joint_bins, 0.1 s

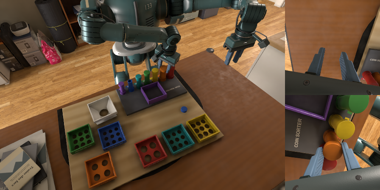R joints 108 -4 -103 94 -61 77 -42, 306 95 117, -19 -4 -98, -72 -67 17, 38. L joints 110 70 -96 103 -81 101 -141, 424 369 196, 1 1 -100, 10 -100 -1, 33. Torso joints 336. Base. Camera 913 -119 683, -63 9 -77, 21 98 -5

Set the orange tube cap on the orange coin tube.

128 128 128 129 128 127 129 0 128 128 128 128 128 128 128 76 128 128 128 128
